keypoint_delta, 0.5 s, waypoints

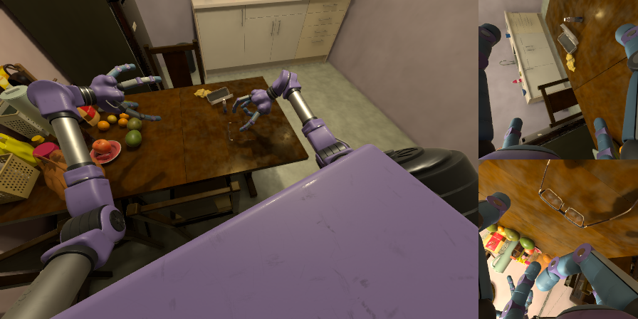R 20 615 678, -70 72 -3, -3 -7 -100, 172, tips 0 -96 179, -24 0 130, 0 95 179, -55 0 179. L -392 422 605, 52 45 73, 40 62 -67, 195, tips 0 110 179, 110 0 179, 0 -110 179, -110 0 179. Camera 757, 0 84 55, 100 0 0

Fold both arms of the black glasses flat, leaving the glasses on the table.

R468531507476485486521510496t500500500i500500500m500500500r500500500 L495509498506493513497484499
